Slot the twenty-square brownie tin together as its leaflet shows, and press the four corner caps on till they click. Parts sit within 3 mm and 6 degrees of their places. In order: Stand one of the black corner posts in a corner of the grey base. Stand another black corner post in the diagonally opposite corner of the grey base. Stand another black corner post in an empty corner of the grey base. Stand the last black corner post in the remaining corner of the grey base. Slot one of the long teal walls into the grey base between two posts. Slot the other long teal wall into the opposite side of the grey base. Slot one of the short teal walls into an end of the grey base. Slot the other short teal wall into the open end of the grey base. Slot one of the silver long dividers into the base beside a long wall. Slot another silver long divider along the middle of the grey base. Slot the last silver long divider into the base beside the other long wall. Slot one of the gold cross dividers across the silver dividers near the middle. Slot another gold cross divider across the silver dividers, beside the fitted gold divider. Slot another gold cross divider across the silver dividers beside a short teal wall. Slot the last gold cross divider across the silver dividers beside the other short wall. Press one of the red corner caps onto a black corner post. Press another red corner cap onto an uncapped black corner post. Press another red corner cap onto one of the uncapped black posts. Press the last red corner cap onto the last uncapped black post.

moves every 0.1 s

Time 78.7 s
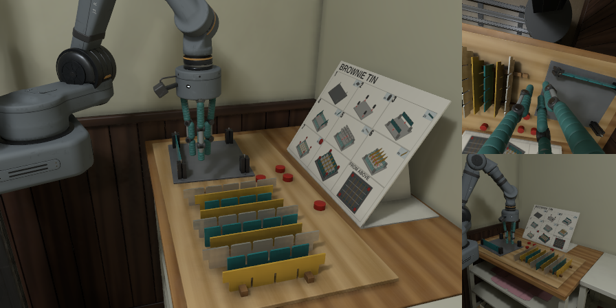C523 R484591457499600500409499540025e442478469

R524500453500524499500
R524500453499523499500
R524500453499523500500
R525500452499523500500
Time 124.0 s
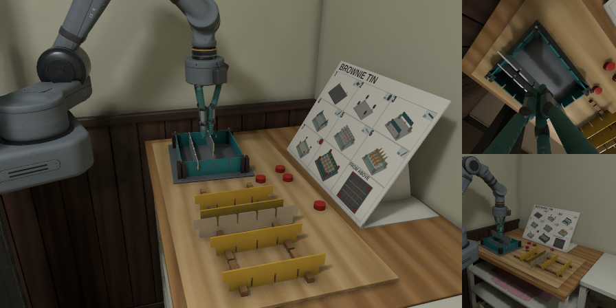C523 R484592497499600501598501519007e438483488

hold
hold
hold
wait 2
R500501499
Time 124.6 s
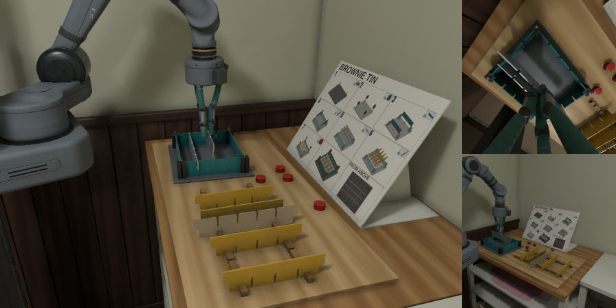C523 R484592497499600501598501520007e438483488

R500502499500500499500
R500503499
R499504500
R500505500
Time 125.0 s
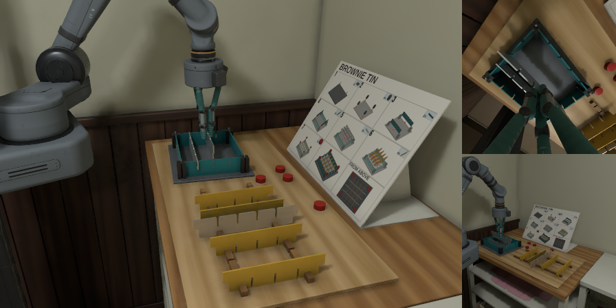C523 R484594496500600501598500520007e438483488

R500505500
hold
hold
hold
